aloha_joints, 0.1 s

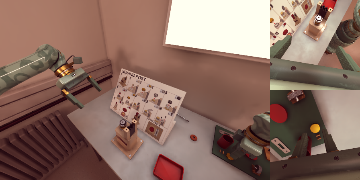R joints 89 85 -99 114 -123 85 -38, 383 -436 58, 1 1 -100, -68 73 0, 36. L joints 94 52 -74 86 159 -108 -36, 505 209 261, -19 -62 -76, -96 29 0, 110. Torso joints 293. Base. Camera 172 3 544, 81 3 -59, 3 -100 0
[1.647, 0.902, -1.294, 1.498, 2.779, -1.881, -0.620, 1.00, 1.554, 1.487, -1.737, 1.985, -2.151, 1.486, -0.659, 0.33, 0.293, 0.000, 0.000, 0.000]

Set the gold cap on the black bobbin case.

[1.647, 0.902, -1.294, 1.498, 2.779, -1.881, -0.620, 1.00, 1.543, 1.481, -1.743, 1.981, -2.157, 1.468, -0.647, 0.33, 0.293, 0.000, 0.000, 0.001]
